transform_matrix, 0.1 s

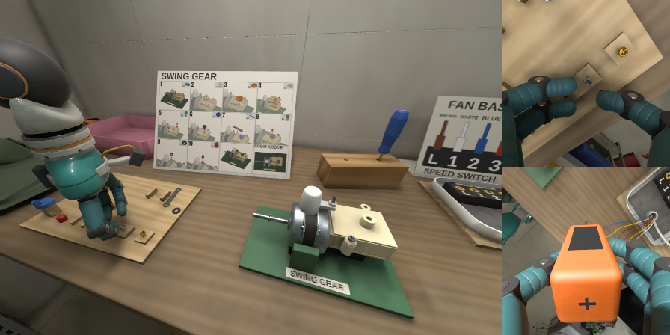R 335 -333 327, -1 0 -100, 67 -74 0, 36, tips 0 -26 145, 12 26 146, -12 26 146. L 379 274 38, 0 0 -100, -81 -58 0, 17, tips 0 18 130, 12 -17 131, -12 -17 131. Base. Head 5 32. Camera 197 8 287, 84 8 -53, 9 -100 0
right matrix: 0.741 0.671 -0.006 0.335 0.671 -0.741 -0.004 -0.333 -0.008 -0.001 -1.000 0.327; gripper: 0.036; thumb: 0.000 -0.026 0.145; index: 0.012 0.026 0.146; middle: -0.012 0.026 0.146
left matrix: 0.580 -0.815 0.002 0.379 -0.815 -0.580 0.002 0.274 0.000 -0.003 -1.000 0.038; gripper: 0.017; thumb: 0.000 0.018 0.130; index: 0.012 -0.017 0.131; middle: -0.012 -0.017 0.131
base: 0.000 0.000 0.000
head: 0.094 0.560

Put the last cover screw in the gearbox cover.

right matrix: 0.741 0.671 -0.006 0.334 0.671 -0.741 -0.004 -0.332 -0.007 -0.001 -1.000 0.328; gripper: 0.021; thumb: 0.000 0.004 0.132; index: 0.012 0.002 0.137; middle: -0.012 0.001 0.137
left matrix: 0.587 -0.810 0.002 0.378 -0.810 -0.587 0.002 0.274 0.000 -0.003 -1.000 0.029
head: 0.092 0.559
